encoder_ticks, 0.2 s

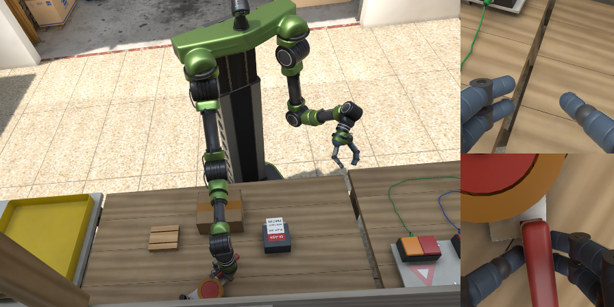R joints 22 35 59 8 -72 138, 634 -475 828, -26 -22 -94, -92 -24 31, 16, tips 0 -17 143, 12 16 145, -12 16 147. L joints 20 2 129 61 -104 70, 542 229 1032, 71 -16 -68, -22 -98 0, 40, tips 0 29 145, 12 -28 147, -12 -28 147. Torso joints 624. Base. Camera 1210 -526 2273, -61 20 -76, 43 89 -12
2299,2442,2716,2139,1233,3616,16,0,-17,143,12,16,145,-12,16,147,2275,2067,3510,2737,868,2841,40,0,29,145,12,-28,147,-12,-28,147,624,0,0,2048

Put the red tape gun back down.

2295,2411,2749,2116,1301,3706,1,0,4,134,12,-5,136,-12,-5,137,2275,2067,3510,2737,868,2841,40,0,29,145,12,-28,147,-12,-28,147,624,0,0,2048
